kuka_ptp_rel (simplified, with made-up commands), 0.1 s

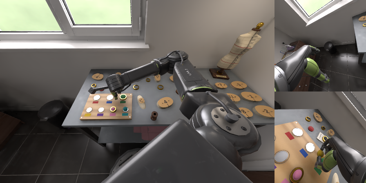R joints 84 41 -96 120 -135 88 -82, 469 -140 55, -1 0 -100, 97 -26 -1, 13, tips 18 27 106, 17 66 108, 7 45 63, -10 42 56, -22 42 51. L joints 114 76 -70 99 88 -98 22, 424 418 361, 0 0 -100, -100 0 0, 96, tips 15 12 123, 21 -106 124, 4 -106 125, -13 -107 122, -28 -104 102. Torso joints 316. Base. Head -35 49. Camera 85 -43 522, 53 -37 -76, -57 -82 0

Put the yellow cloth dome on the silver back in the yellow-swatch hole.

R: PTP_REL {A1 -0.02, A2 -4.00, A3 0.13, A4 -2.26, A5 0.29, A6 0.13, A7 -0.42}
R: GRIP(0.0)
